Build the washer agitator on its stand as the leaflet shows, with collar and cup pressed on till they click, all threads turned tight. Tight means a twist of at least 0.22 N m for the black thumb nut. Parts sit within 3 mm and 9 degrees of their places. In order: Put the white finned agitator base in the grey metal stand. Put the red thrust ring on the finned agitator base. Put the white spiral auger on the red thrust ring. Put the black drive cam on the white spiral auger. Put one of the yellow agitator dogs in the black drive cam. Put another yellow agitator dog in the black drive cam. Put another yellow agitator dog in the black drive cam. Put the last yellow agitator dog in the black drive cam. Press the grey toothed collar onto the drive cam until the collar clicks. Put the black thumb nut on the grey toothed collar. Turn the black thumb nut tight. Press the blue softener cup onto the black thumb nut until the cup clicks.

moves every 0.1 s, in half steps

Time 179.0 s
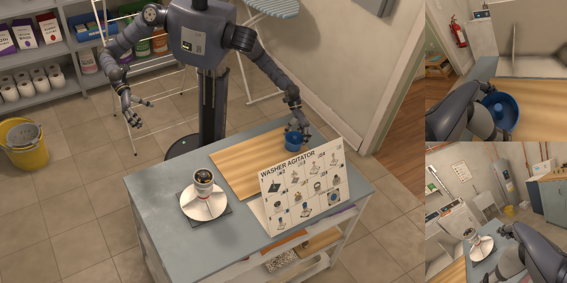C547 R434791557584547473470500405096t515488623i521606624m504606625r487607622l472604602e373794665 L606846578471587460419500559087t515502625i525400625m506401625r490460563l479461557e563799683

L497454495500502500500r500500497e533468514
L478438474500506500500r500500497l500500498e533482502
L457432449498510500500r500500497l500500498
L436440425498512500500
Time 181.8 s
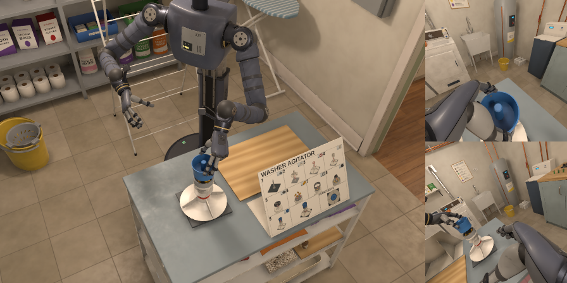C547 R434791557584547473470500405096t515488623i521606624m504606625r487607622l472604602e373794665 L498793492452587488476500597087t515502625i525400625m506401625r490458556l478458551e557801572

L500502500500502500500
hold
hold
hold
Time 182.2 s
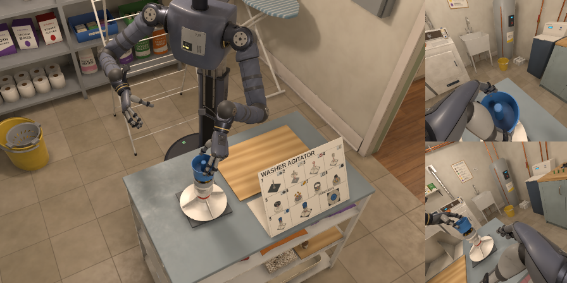C547 R434791557584547473470500405096t515488623i521606624m504606625r487607622l472604602e373794665 L498793492452587489477500597087t515502625i525400625m506401625r490458556l478458551e557801572

hold
L499508504
L498518509
L499524506
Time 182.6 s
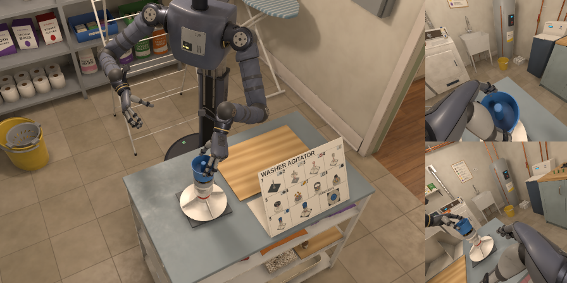C547 R434791557584547473470500405096t515488623i521606624m504606625r487607622l472604602e373794665 L498796493452587489477500597087t515502625i525400625m506401625r490458556l478458551e557802573

L500522502
L500524502
L500524500
L500524500
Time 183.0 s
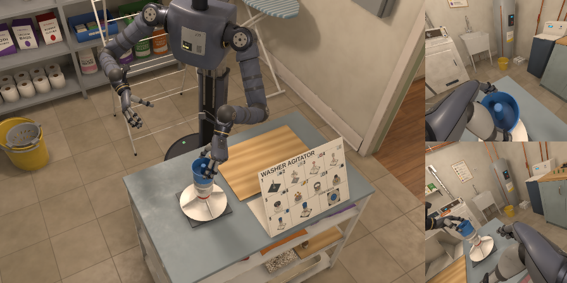C547 R434791557584547473470500405096t515488623i521606624m504606625r487607622l472604602e373794665 L498800493451586488477501597087t516503625i525400625m506401625r490458556l478458551e558804576

L500532500
L498540500t501456496i496526502r500499499l500500499
L498546498t500454496i497525502e507510515
L498544498
